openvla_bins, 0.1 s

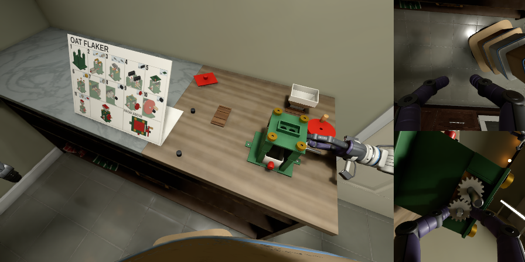R 342 23 562, -93 -29 23, -17 -22 -96, 26, tips 0 -21 146, 0 21 146. L -363 78 336, 0 59 80, 95 24 -18, 30, tips 0 24 146, 0 -23 146. Base. Camera 572, 0 -60 -80

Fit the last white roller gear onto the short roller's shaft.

128 128 128 128 128 128 60 128 126 128 128 130 128 128 128 128 128 128 128 60 128 128 128 128 128 128 128 128 128
